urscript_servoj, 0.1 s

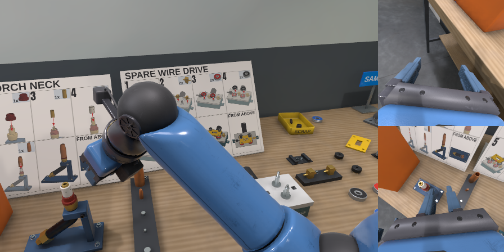R joints -35 27 104 -11 -92 -167, 596 96 173, 63 21 -75, 31 -95 0, 29. L joints 10 -26 121 -33 -48 -139, 411 368 -19, 63 53 -57, 64 -77 0, 94. Torso joints 618. Base. Camera 177 168 479, 74 -48 -47, -54 -84 -1
servoj([-0.6152, 0.4768, 1.8232, -0.1946, -1.6009, -2.9234]) # right
rq_move(177) # right
servoj([0.1813, -0.4559, 2.1087, -0.5705, -0.8421, -2.4256]) # left
rq_move(0) # left
set_torso([0.618])
set_base([0.000, 0.000, 0.0000])

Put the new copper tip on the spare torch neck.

servoj([-0.5570, 0.5535, 1.7276, -0.1618, -1.7322, -2.9250]) # right
set_base([0.000, 0.000, -0.0001])
